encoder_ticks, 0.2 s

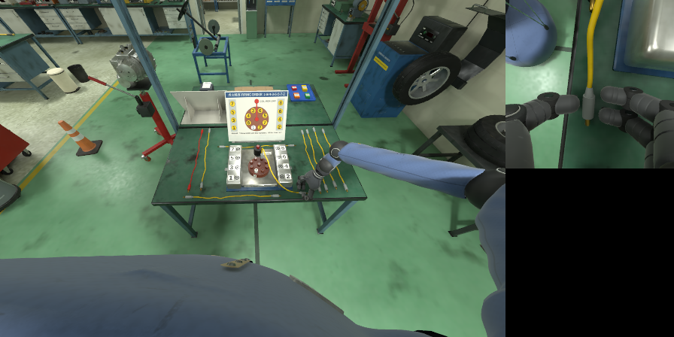R joints 70 32 -103 91 -60 -4 121, 689 -81 821, -13 22 -97, 90 43 -2, 25, tips 0 -24 159, 15 23 160, -15 23 160. Torso joints 910. Base. Head 20 53. Camera 128 20 1717, 56 21 -80, 35 -94 0
2849,2407,878,3079,1366,2003,3422,25,0,-24,159,15,23,160,-15,23,160,910,0,0,2048,2279,2651

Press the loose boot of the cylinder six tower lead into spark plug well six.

2843,2404,877,3074,1371,2000,3418,25,0,-25,159,15,23,160,-15,24,160,910,0,0,2048,2279,2651
